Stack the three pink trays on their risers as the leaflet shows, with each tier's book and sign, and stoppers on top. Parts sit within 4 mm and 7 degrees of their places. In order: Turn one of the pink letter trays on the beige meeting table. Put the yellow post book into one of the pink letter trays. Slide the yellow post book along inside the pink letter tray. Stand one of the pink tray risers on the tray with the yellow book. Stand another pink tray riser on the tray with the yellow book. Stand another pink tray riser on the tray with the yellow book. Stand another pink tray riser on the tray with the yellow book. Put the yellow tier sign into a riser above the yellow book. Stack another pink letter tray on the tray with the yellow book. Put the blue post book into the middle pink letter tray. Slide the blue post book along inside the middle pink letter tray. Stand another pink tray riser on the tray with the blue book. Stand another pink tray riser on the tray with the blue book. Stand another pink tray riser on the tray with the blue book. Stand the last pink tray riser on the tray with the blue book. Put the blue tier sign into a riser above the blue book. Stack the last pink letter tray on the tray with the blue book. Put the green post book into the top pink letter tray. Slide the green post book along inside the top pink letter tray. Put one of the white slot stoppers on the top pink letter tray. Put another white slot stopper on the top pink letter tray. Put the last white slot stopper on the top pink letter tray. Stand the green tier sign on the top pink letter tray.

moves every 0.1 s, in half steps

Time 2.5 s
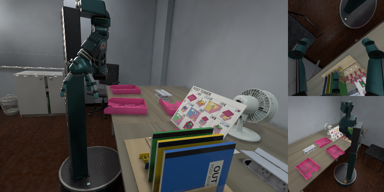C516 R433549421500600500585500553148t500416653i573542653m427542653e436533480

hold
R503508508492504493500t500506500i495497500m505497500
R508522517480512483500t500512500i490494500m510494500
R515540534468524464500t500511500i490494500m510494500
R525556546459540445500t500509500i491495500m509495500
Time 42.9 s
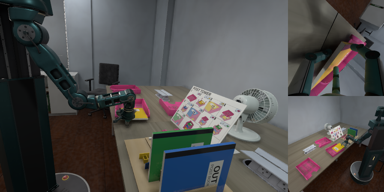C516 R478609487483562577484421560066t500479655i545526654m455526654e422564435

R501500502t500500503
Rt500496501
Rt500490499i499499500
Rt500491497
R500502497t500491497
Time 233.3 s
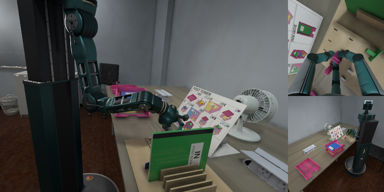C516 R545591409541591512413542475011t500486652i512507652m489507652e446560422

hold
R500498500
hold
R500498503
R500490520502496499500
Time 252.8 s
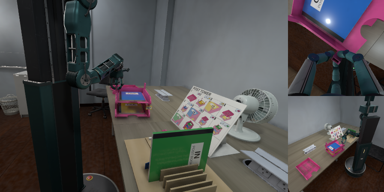C516 R456562511495594533517533407010t500486653i512507652m488507652e429534423

R500510500
R500512500
R500510500
R500510500
R500510500
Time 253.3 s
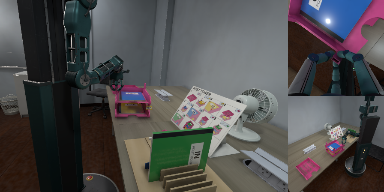C516 R456565512495594533517533407010t500486653i512507652m488507652e429534422

R500510500
R502508499
hold
hold
R500500500
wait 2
Rt500488499i507504499m493504499
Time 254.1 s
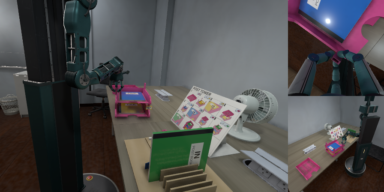C516 R456566511495594533517533407010t500486653i512507652m488507652e428534422

Rt500491497
Rt500490497i507504499m493504499
Rt500495500i509505500m491505500
Rt500499502i504502501m496502501
Ri501501502m498501502
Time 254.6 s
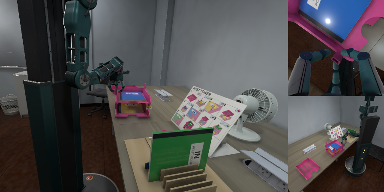C516 R456566511495594533517533407033t500475651i522512651m479512651e428534422

Rm501499502
Rt500501501
hold
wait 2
R500478500t500497500i502501500m498501500
R502454496499498498500
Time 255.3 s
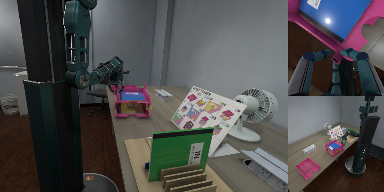C516 R456565511495594533517533407031t500476653i521512653m479512653e429534422

R517440482494490485500m498501500
R535446464489478468500
R563468438478460447500
R582494416470446430500
R594518408463438423500
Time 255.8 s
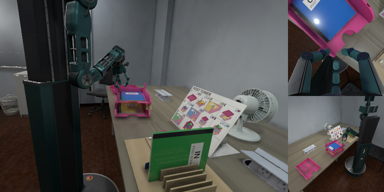C516 R469555499521595522548510413036t500473653i522513653m478513653e430534425

R594532408459434425500
R591540415453430430500
R587544420451430437500
R583548428448428447500
R581550432445428456500
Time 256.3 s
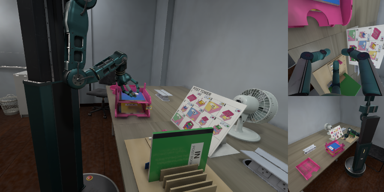C516 R493564478562577515575446462036t500473653i523513653m478513653e424533421

R582552436445428466500
R582556436442428476500
R583556434442426486500
R583554431442426496500
R583550424443428507500
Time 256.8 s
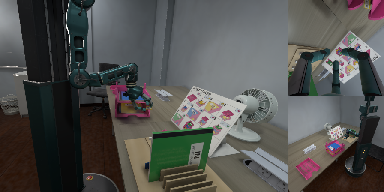C516 R513577461564573522563433540036t500473653i523513653m478513653e429534427

R584546415443428517500
R582540409443428530500
R576534408443430537500
R563532421451442539500
R550532440461456534500
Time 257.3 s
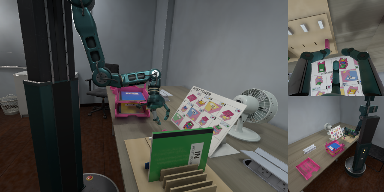C516 R532588439530594514532476592036t500473653i523513653m478513653e455531433

R531536467476474521500
R516534488489488508500
R503524498
hold
hold
